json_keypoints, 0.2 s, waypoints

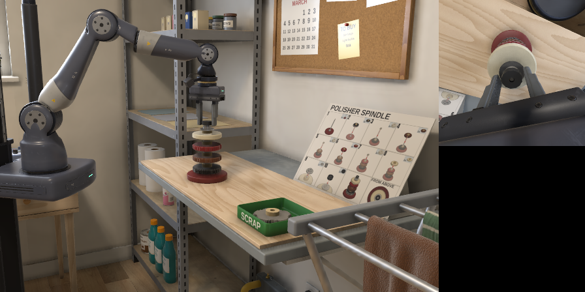R 580 158 1049, -1 0 -100, -97 22 1, 42. Base. Camera 950 -1282 1277, -22 95 -21, 97 22 0
{"arm": {"points": [580.5, 157.6, 1168.8, 610.1, 150.6, 1048.6, 549.6, 164.5, 1048.9]}, "base": [0.0, 0.0, 0.000]}

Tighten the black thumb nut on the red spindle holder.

{"arm": {"points": [581.3, 157.3, 1169.6, 610.1, 165.5, 1049.4, 550.2, 148.9, 1049.9]}}
